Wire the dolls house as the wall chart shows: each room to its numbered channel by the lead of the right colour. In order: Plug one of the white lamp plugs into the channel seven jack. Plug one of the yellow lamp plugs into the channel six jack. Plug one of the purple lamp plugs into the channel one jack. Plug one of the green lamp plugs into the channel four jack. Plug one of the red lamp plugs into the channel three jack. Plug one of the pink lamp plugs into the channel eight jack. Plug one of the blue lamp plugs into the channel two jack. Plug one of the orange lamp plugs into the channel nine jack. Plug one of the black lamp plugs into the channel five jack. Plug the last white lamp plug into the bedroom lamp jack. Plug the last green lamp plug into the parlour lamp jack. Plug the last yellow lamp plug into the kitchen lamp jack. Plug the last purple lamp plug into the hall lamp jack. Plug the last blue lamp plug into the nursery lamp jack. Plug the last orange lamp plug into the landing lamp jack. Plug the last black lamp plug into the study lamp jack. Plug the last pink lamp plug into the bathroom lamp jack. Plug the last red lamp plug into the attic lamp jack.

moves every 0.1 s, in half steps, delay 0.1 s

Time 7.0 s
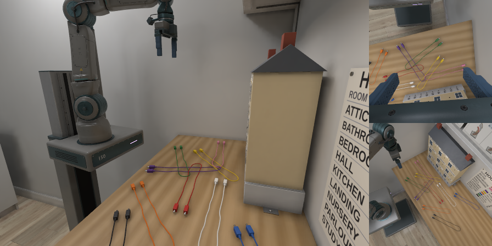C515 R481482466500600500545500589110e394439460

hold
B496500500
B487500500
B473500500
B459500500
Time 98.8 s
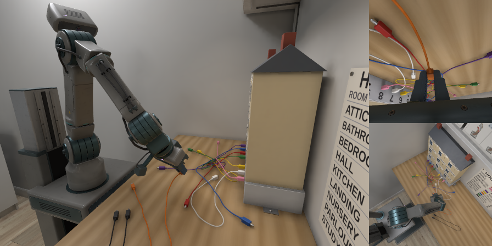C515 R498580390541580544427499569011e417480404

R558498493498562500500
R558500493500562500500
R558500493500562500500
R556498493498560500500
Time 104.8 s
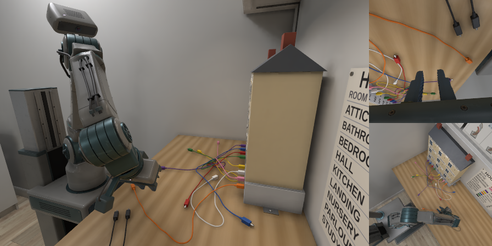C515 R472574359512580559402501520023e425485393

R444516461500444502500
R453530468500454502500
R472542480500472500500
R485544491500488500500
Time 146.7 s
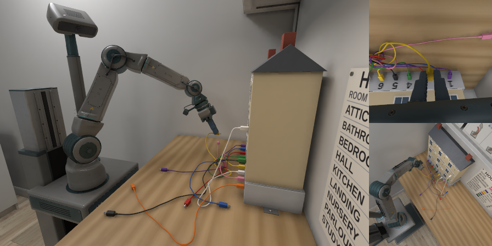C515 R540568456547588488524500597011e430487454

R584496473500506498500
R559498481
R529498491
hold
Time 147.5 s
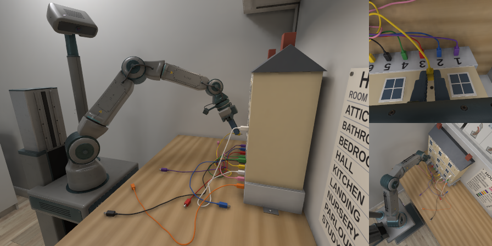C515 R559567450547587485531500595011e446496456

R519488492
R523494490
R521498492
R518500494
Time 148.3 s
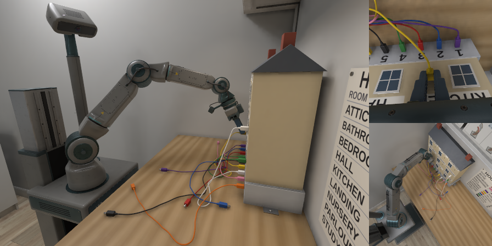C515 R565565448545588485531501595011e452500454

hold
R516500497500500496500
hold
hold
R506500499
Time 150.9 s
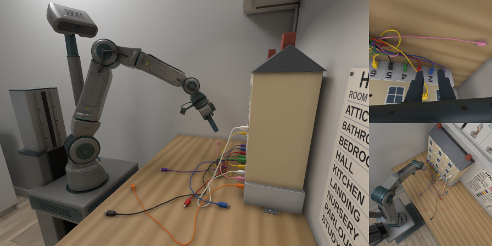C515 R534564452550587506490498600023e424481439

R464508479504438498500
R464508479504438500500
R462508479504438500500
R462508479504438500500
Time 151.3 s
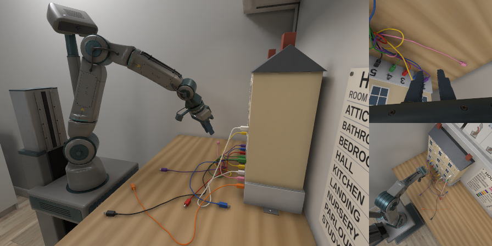C515 R527565447543585529449497586023e421479429

R460510479504438500500
R460508477504438500500
R460508475504438500500
R460508475504438502500e531510489
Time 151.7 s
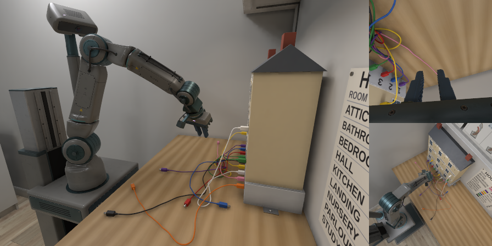C515 R519567443527584546418495557023e424479424

R458510476504438502500e535512491
R458510476504438502500e535514491
R457508472502440502500
R457508470502440502500
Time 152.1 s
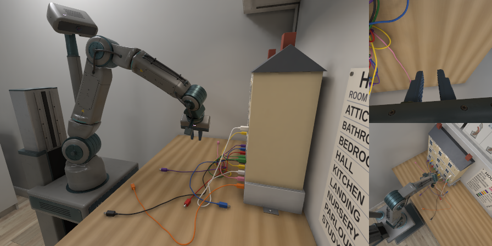C515 R510569438504583556402493516023e431482422

R457508472502438504500
R459510469502438504500
R459510467502440504500
R457508468502440504500
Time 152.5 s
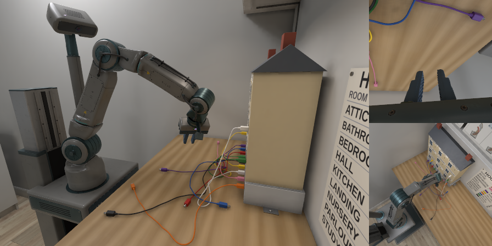C515 R501570432478582553404492473023e437485420

R459508465500440504500
R459510465500440504500
R461508465500440504500
R461508465500440504500
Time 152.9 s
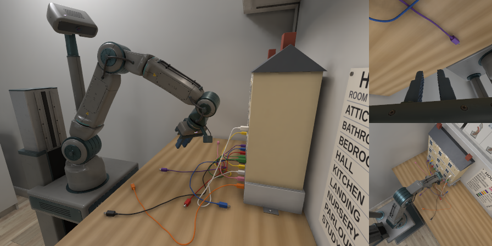C515 R493572425456581539424490436023e441487418

R465516467500444504500
R469530471498450502500
R478540478498464502500
R487546489500480502500e517510509
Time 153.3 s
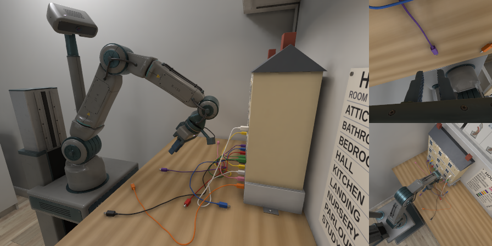C515 R486576418442580519455488411023e443488418

R495536494
R498520498
R500504500498500498500
hold
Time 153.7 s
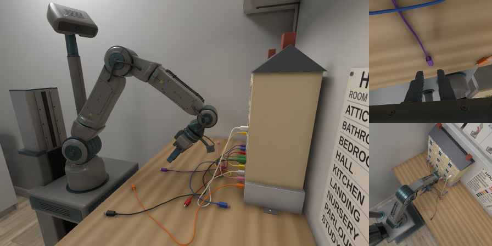C515 R484583417440579514463488408023e446490419

hold
R492514501500498500500
R482528504
R474538506500496500500
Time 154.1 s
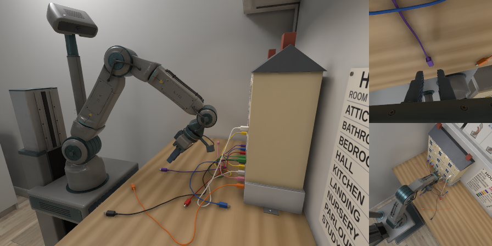C515 R484584417441579513464488408023e445489420

R474540504500496500500
R476534504
R482526504
R490514503
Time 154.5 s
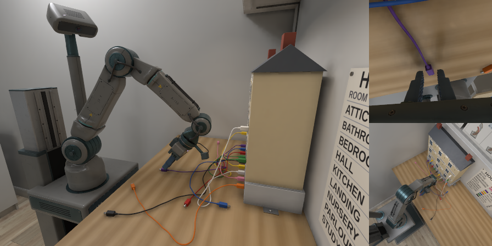C515 R479592418440579511466487407023e446490420

hold
hold
R500498500500500500477
hold
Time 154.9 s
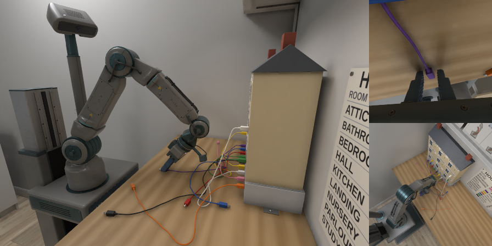C515 R477593418440579511466488407023e446490420

hold
hold
hold
hold
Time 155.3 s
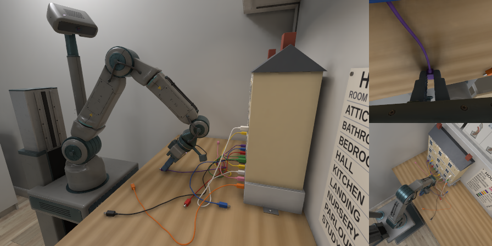C515 R477593418440579511466488407011e446490420

R506478497
R512454495500502500500
R520432496500512500500
R522430500502526500500
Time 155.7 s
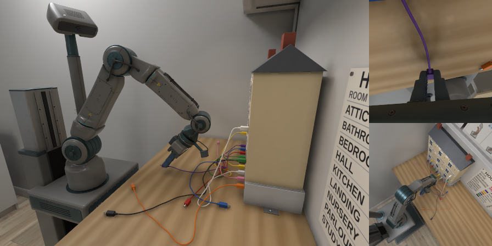C515 R479587418440579512465488407011e444489420

R523452506502542500500
R517478511502556500500
R517492513502562500500
R517494513502564500500
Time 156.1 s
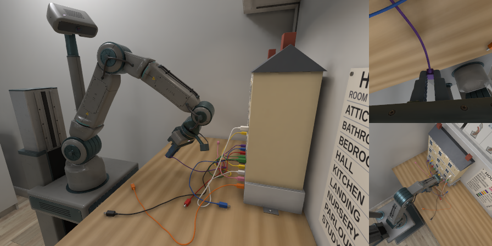C515 R483579419448579531437489423011e441487418

R517494513502564500500
R519496512500564500500e476486500
R519494512500564500500e470484505
R521494512500564498500
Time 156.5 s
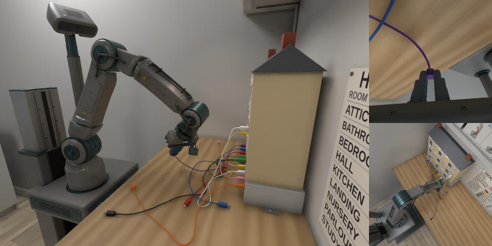C515 R487578422467579551410489458011e437485416

R521494508502564498500
R521494506502564498500
R521494506500564498500
R521494506498564498500
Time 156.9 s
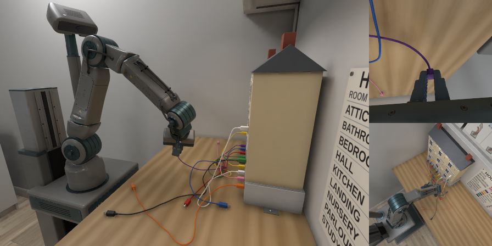C515 R491577424494579561400490502011e429481416

R520494504500564498500
R522494502500564498500
R522494500500564498500
R522492500498564498500
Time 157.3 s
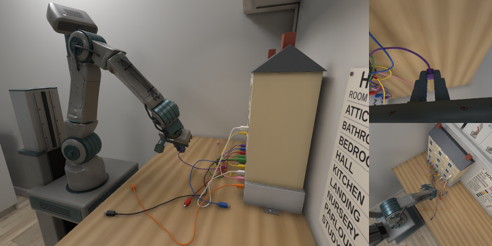C515 R496575424522579557412492546011e418478418

R524492500498564498500
R530492499498564498500
R534492497498564498500
R538492497498562498500
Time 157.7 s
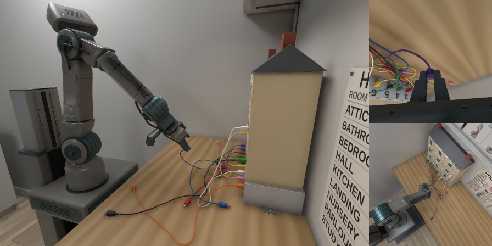C515 R502574424546579540441493581011e408475421

R544490494498560498500
R548490494496558500500
R548488496496550498500
R544488496498540498500
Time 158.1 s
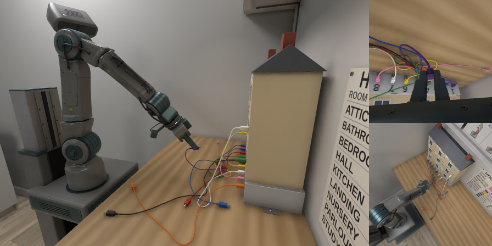C515 R511572423559579516479495598011e404475422

R540490497498534498500
R540490497498532500500
R550488496498534498500
R568486494498536498500e553510536
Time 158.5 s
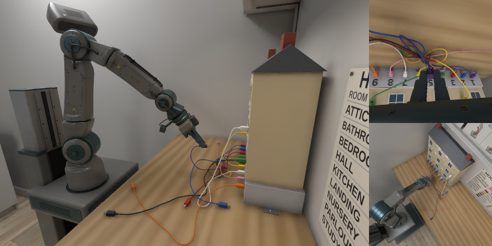C515 R519569423561579501503497600011e408476424

R580486491496538498500e565516551
R591486488494534501500
R600488477496526500500
R588492476498516500500
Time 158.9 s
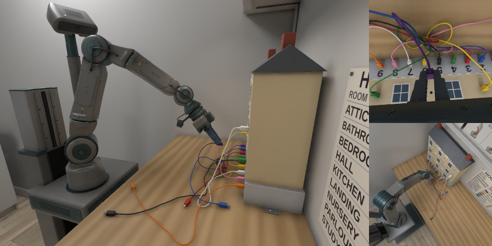C515 R536567421560579484527500596011e421479432

R565496480
R533498491
R514500495
R502500498
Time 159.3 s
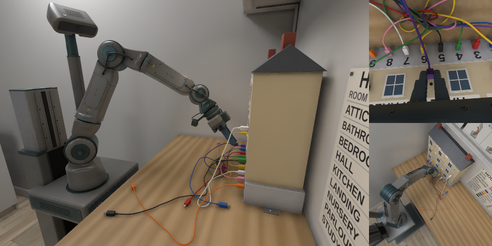C515 R548566417559578480531500595011e433483435

hold
hold
hold
R512494495500500498500
R521490490
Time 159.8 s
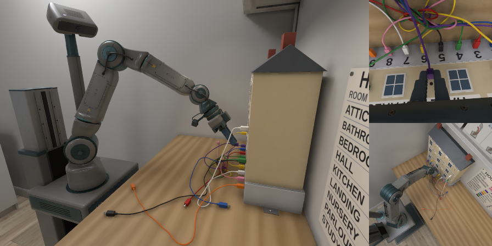C515 R548566417559578480531500595011e433483435

R523494488500500498500
R519500492
R518502494
R520500494
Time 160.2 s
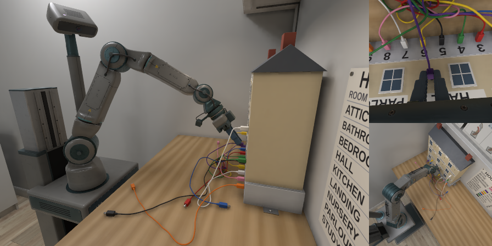C515 R552565415560578480531500595011e436485435

R521500492
R525500492
R523500492
hold
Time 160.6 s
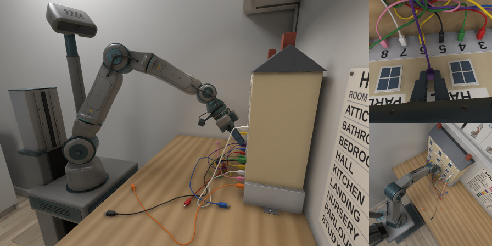C515 R555565415559579481531500595011e439486434

hold
R506498497
R498498500
R496498500
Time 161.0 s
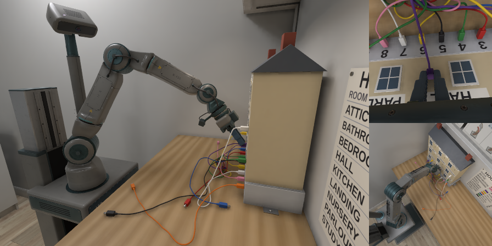C515 R555565415559578480531500595011e439486434

R496498500
hold
hold
R496498498500500500512
hold
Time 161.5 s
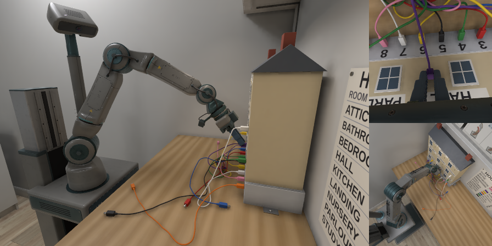C515 R555565415560578480531500595011e438486434

hold
R500500502
R492492505
R479478508
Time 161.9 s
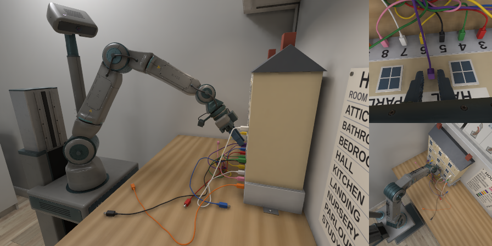C515 R554565415560578480531500595023e438486434

R449470516
R418480525
R395488519500498504500
R387490498503494510500
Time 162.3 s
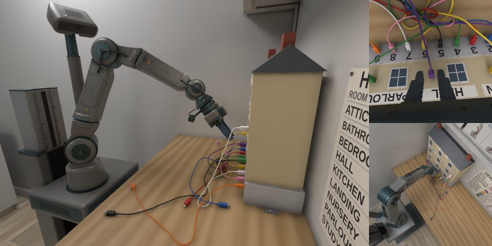C515 R542561419560578481531500595023e428481434

R402484460506488518500
R431474422506482524500
R455464396504478524500
R466460387504476518500
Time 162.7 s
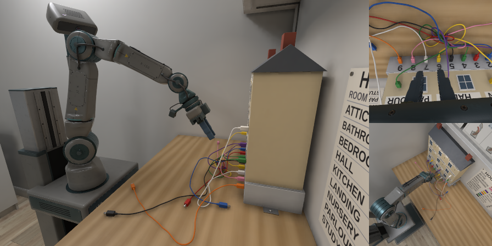C515 R524556409552585488522500598023e412476426

R468458384503476506500
R470456384502478496500
R472460384499478486500
R476466386498476476500
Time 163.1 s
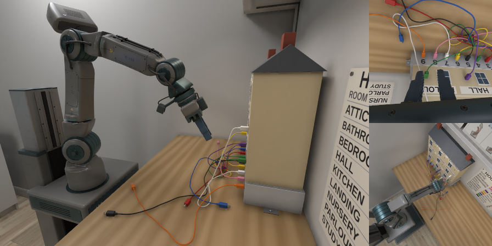C515 R517548385551586498506499600023e410476421

R487502399500480474500
R506556425500486480500
R520602456499492488500
R526620478e579522481
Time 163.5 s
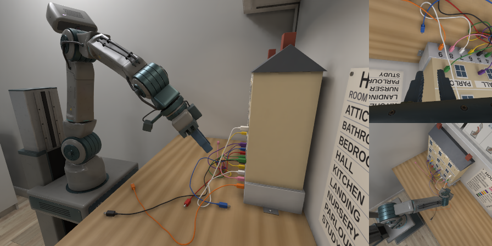C515 R516552367563578505493499600023e413477416

R523618488500500498500
R520612496
R512594495
R504568498
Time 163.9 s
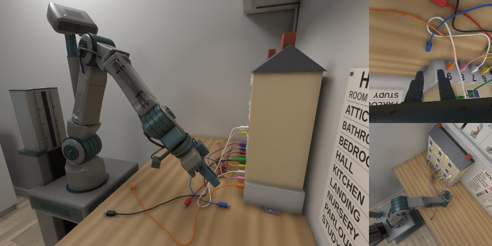C515 R521576365564577505492500600023e428481412

R502540500
R500518502
hold
hold
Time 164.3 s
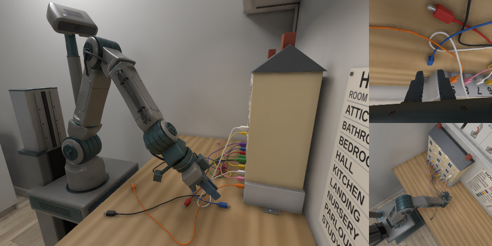C515 R521584364564577505492500600023e433484409

hold
R502502500500508502500
R502508502498516504500
R505514506499524508500
R506518505501530510500
